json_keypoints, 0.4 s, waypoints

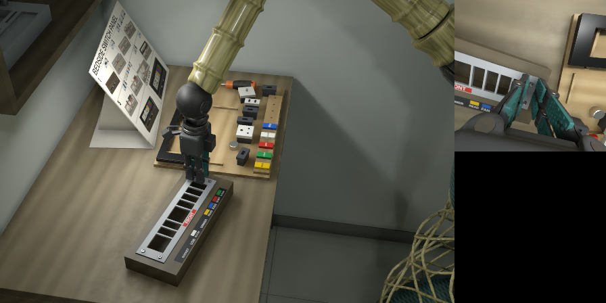R 724 -398 850, 0 0 -100, -68 -73 0, 16. Base. Camera 1052 649 1868, -28 -70 -65, -93 36 0
{"arm": {"points": [723.9, -398.3, 969.7, 736.2, -384.9, 849.7, 711.7, -411.2, 849.6]}, "base": [0.0, 0.0, 0.000]}

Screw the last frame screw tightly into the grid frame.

{"arm": {"points": [720.8, -401.2, 965.7, 725.5, -383.7, 845.7, 715.8, -418.4, 845.7]}, "base": [-0.1, 0.1, 0.000]}
